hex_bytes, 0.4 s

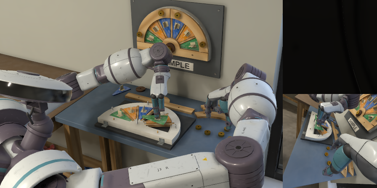R 263 805 1241, 0 100 1, -56 -1 83, 60, tips 21 3 154, 21 113 155, 9 54 93. L 30 817 1326, 0 99 -11, 2 11 99, 0, tips 22 -48 153, 27 -64 155, 9 -56 78. Camera 1755, -2 48 88, 100 5 0

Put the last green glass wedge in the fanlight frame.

8008028008008007FF7EC8008008008008008008008008007797AA9428027FA87BFF5800800800800800800800800800
